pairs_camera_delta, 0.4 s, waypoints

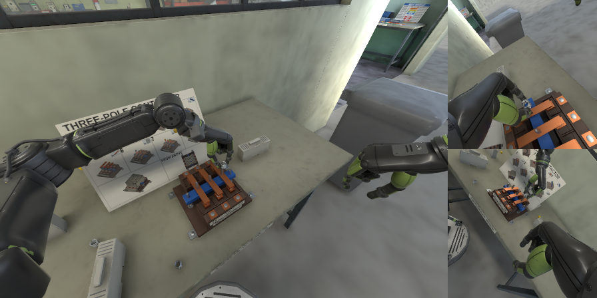R 304 90 371, 0 72 70, -86 -36 37, 18, tips 15 24 124, 15 70 125, 6 44 74, -10 40 66, -21 39 60. L -2 41 515, 13 83 54, -84 38 -38, 5, tips 15 -32 124, 16 -60 125, 7 -44 65, -10 -42 59, -22 -41 53. Base. Camera 535, 0 -72 -69

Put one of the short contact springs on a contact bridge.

R: position x=+1 y=+0 z=+1 rotation rx=-0.1 ry=-0.1 rz=+0.2 grip=-1 thumb thumb_x=+0 thumb_y=+0 thumb_z=+0 index index_x=+0 index_y=-1 index_z=+0 middle middle_x=+0 middle_y=+0 middle_z=+0 ring ring_x=+0 ring_y=+0 ring_z=+0 little little_x=+0 little_y=+0 little_z=+0 | L: position x=-5 y=+2 z=+5 rotation rx=-0.4 ry=-0.1 rz=+0.3 grip=-5 thumb thumb_x=+1 thumb_y=-8 thumb_z=-2 index index_x=+1 index_y=+7 index_z=-2 middle middle_x=+0 middle_y=+0 middle_z=+0 ring ring_x=+1 ring_y=+0 ring_z=+1 little little_x=+1 little_y=+1 little_z=+0 | base forward=+0 left=+0 turn_left=+0.0
